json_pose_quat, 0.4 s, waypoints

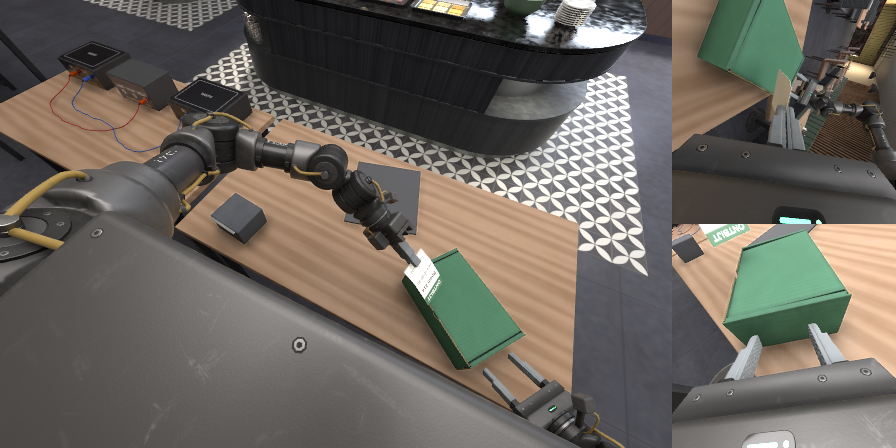R 314 -297 61, 56 69 -47, 78 -63 0, 66. L 408 -22 197, -19 -83 -52, -12 -51 85, 0. Base. Head 26 58. Camera 112 30 748, 48 23 -85, 44 -90 0
{"right": {"position": [0.314, -0.297, 0.061], "rotation": [0.220, -0.773, -0.370, -0.465], "gripper": 0.066}, "left": {"position": [0.408, -0.022, 0.197], "rotation": [0.485, 0.867, -0.100, -0.054], "gripper": 0.000}, "base": [0.000, 0.000, 0.000], "head": [0.453, 1.014]}

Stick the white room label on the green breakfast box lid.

{"right": {"position": [0.314, -0.298, 0.061]}, "left": {"position": [0.432, -0.166, 0.196], "rotation": [0.458, 0.824, -0.291, -0.162]}}
